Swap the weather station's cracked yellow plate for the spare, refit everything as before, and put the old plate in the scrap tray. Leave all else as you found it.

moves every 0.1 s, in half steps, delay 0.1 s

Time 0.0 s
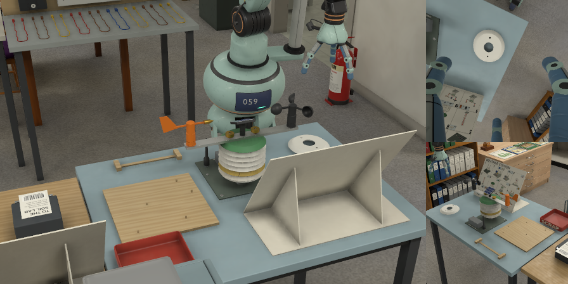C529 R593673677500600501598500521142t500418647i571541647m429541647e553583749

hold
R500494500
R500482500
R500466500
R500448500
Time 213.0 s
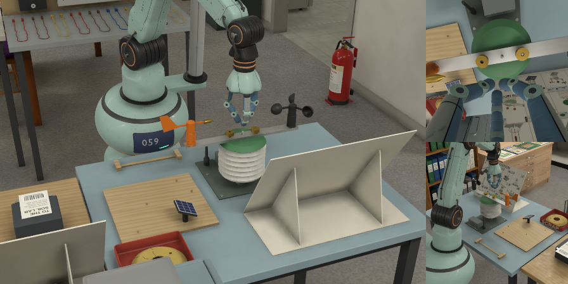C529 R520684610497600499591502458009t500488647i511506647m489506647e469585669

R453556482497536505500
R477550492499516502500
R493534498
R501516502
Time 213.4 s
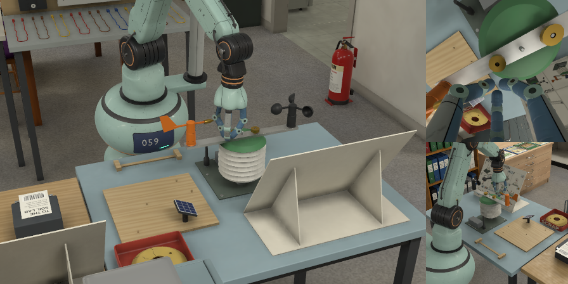C529 R512695607494600498578503438009t500488647i511506647m489506647e469586666

hold
R500500500
hold
R493502504
R478504519
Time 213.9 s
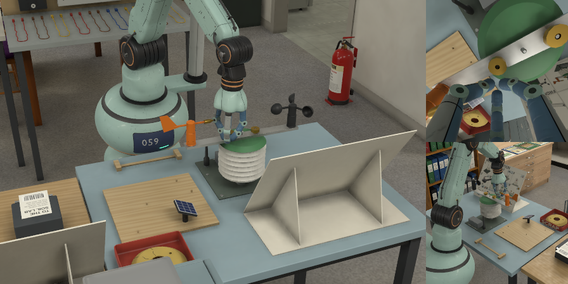C529 R512696607494600498578503438009t500488647i511506647m489506647e470587666

R469504532
R474502539
R484500546i502497500
R500502550
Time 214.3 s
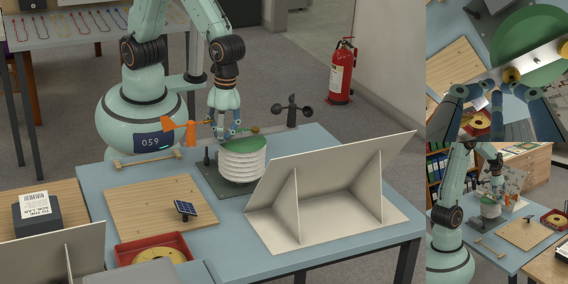C529 R507696612494600497578503438009t500488647i504512645m489506647e466584670

R516504549i512496504m501500500
R532504539i513500505
R541502522i505501502
R546500508i500501500
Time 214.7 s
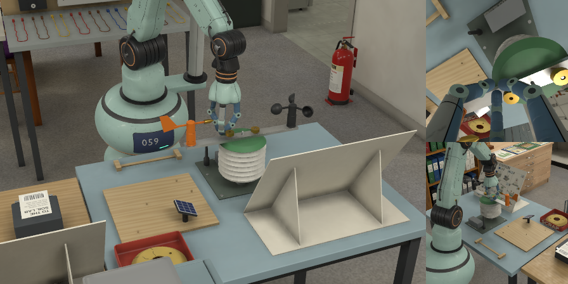C529 R509697622494600497578503438009t500488647i511505647m489506647e465582674

R548494493m503503500
R547486474
R535488461m499509503
R517504451m499506501
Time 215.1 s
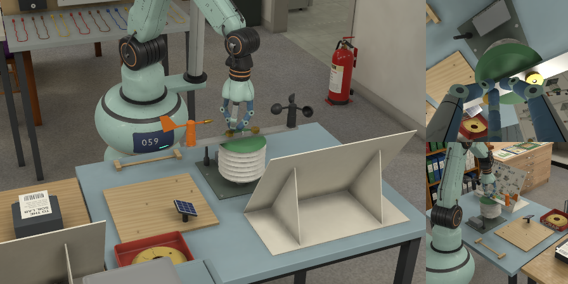C529 R519695621493600497578503438008t500487647i512506647m490502646e470584672

R499516452m500503500
R482514457m500501500
R465504466t500499500
R455502480t500497501
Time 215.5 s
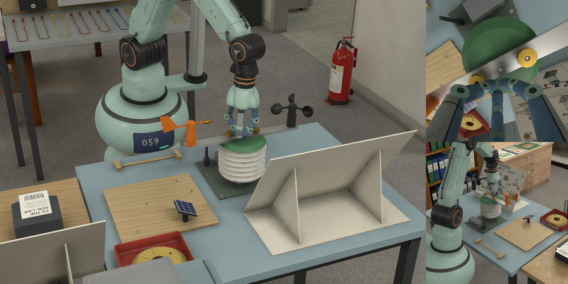C529 R520696611494600498578504438007t500490646i511506647m489507646e473588666

R451500495t500495501
R453500509t500498501
R460500522
R472500533t500501500
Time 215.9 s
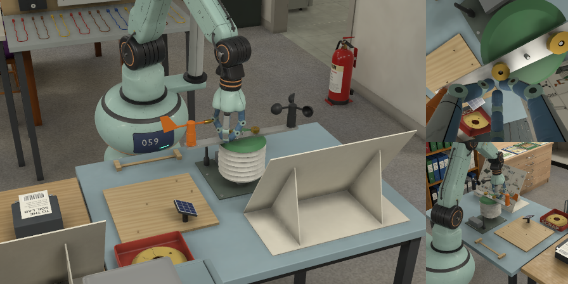C529 R510697609494600498579503438010t500487647i511506647m489507647e468585667

R484502546i502497500
R500502552501500502500i507492501
R518504549i512493504
R534504538i514497505
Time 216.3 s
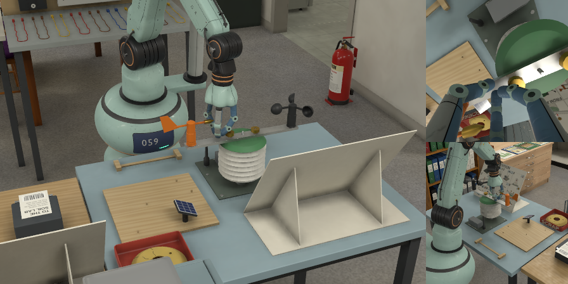C529 R506696617494600497578503438006t500488647i501507643m488506647e464582673

R540502524i505500502
R544500508i500502500
R548494493m503503500
R547484474m504509501
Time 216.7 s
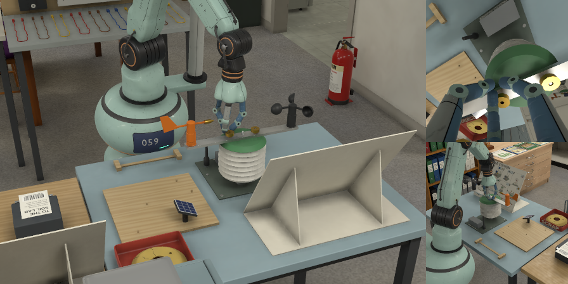C529 R513697623493600497578504438011t500488647i513505647m486498646e467583673

R535488461m500511503
R518504453i499500500
R500516454m499501500
R482514457m499499500
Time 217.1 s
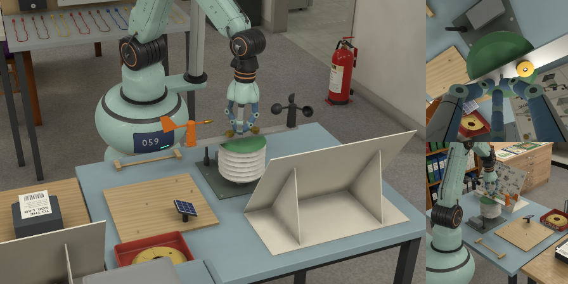C529 R521695616493600497578504438009t500488647i511506647m490507647e472586669

R467504464
R455502480t500497501
R451500495t500496502
R455500509
